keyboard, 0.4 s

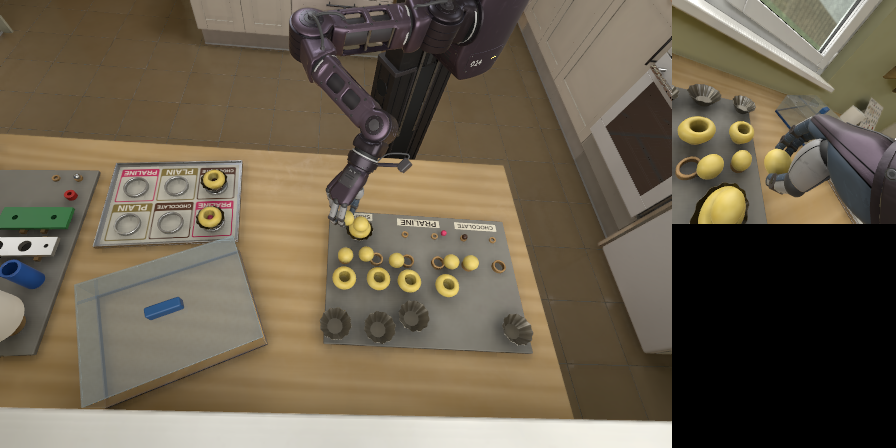R 69 642 373, 1 98 -19, -66 -14 -74, 27, tips 12 18 104, 20 58 105, 5 58 105, -8 35 49, -18 34 45. Base. Camera 770, 6 87 48, 100 -7 0

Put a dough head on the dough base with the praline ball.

> a94 w13 k1 e10 x15
